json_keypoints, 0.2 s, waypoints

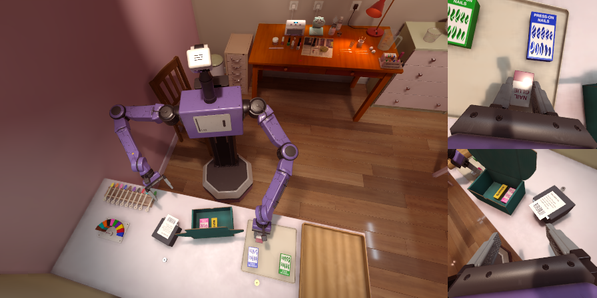R 444 -308 970, 51 43 -74, 64 -77 0, 94. L 667 217 807, 38 -9 -92, -23 -97 0, 39. Base. Camera 830 133 2028, -52 -7 -85, 2 100 -10
{"right": {"points": [382.3, -359.8, 1059.0, 407.0, -264.2, 970.1, 480.3, -351.5, 969.6]}, "left": {"points": [621.6, 227.6, 917.8, 660.3, 188.4, 807.2, 674.2, 246.0, 807.5]}, "base": [0.0, 0.0, 0.000]}

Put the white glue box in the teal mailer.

{"left": {"points": [621.6, 227.5, 917.8, 660.7, 189.6, 807.2, 673.8, 244.4, 807.5]}}
